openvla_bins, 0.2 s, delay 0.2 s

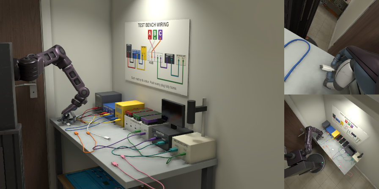R -419 170 1851, 3 99 11, -94 6 -34, 9, tips 14 24 90, 15 55 91, 5 36 61, -8 34 54, -18 33 49. Base. Camera 523, 0 -98 -19

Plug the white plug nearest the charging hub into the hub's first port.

125 116 134 128 128 128 43 128 128 128 128 128 128 128 128 128 128 128 128 128 128 128 128 128 128
